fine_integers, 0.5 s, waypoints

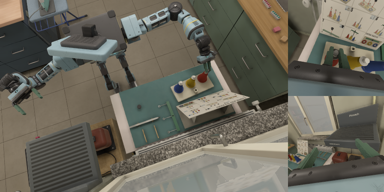R 418 -440 1218, 88 47 -7, 47 -88 -2, 110. L 499 662 943, 71 5 -70, 6 -100 -1, 16. Base. Camera 858 123 2037, -30 4 -95, 35 94 -7
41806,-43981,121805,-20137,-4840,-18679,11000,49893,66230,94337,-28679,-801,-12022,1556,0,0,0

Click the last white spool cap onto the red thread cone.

41757,-43950,121760,-20129,-4831,-18671,11000,49839,66186,93010,-28788,-791,-12099,0,-44,33,1
